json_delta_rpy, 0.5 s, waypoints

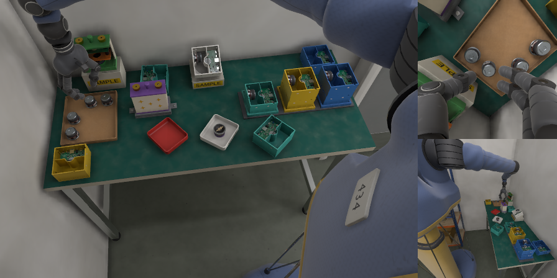R 915 -478 102, -1 0 -100, 46 89 0, 40, tips 0 -32 176, 15 30 178, -15 30 178. Base. Camera 286 126 980, 15 -50 -85, -96 -27 -1

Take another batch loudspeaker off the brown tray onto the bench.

{"arm": {"position": {"x": 8.2, "y": -3.3, "z": -56.2}, "rotation": {"roll": -0.7, "pitch": -0.9, "yaw": 1.2}, "thumb": {"thumb_x": 0.0, "thumb_y": 0.6, "thumb_z": -0.2}, "index": {"index_x": 0.0, "index_y": 0.3, "index_z": 0.1}, "middle": {"middle_x": 0.0, "middle_y": 0.3, "middle_z": 0.1}}}
